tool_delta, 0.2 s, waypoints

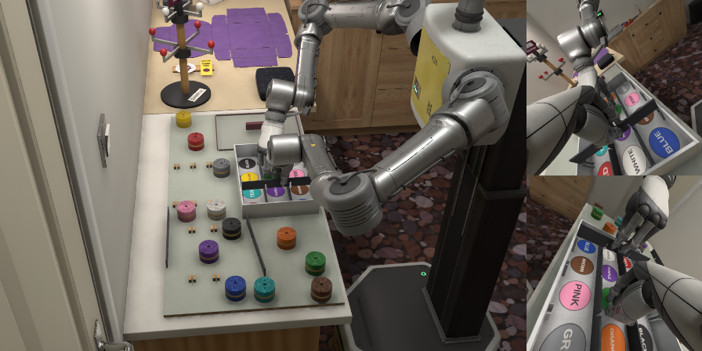R 36 1187 1529, 0 100 1, -31 1 -95, 5, tips 17 39 134, 26 60 135, 7 61 136, -11 44 71. L 60 1132 1410, -1 100 7, 9 7 -99, 0, tips 17 -44 134, 26 -58 135, 7 -57 135, -11 -46 60. Base. Camera 1217, 0 62 78, 100 0 0

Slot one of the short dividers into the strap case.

R501498506500501501495t501504500m500498499r500500500 L500500500500500500501t500485494i498509497m499508496r500500500 B500500500
